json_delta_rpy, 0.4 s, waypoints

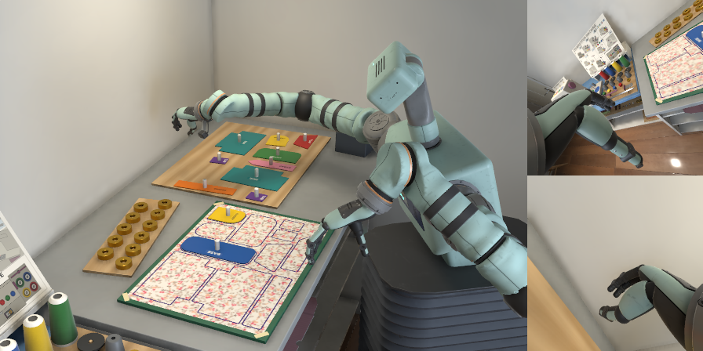R 672 -524 148, 9 -53 -84, 81 -46 37, 26, tips 13 20 105, 20 59 106, 5 59 105. L 417 373 256, 0 0 -100, -100 0 0, 81, tips 13 10 103, 18 -89 104, 3 -90 105. Base. Camera 683 1300 885, -13 -89 -44, -99 14 0

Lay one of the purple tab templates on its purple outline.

{"right": {"position": {"x": -66.1, "y": -40.5, "z": -10.1}, "rotation": {"roll": 22.9, "pitch": 0.5, "yaw": -31.3}, "grip": 0.32, "thumb": {"thumb_x": -0.8, "thumb_y": -0.1, "thumb_z": 0.0}, "index": {"index_x": 0.0, "index_y": -0.4, "index_z": -0.1}}, "left": {"position": {"x": 0.5, "y": 0.1, "z": 0.0}}, "base": {"forward": 0.1, "left": 0.1, "turn_left": 0.0}}
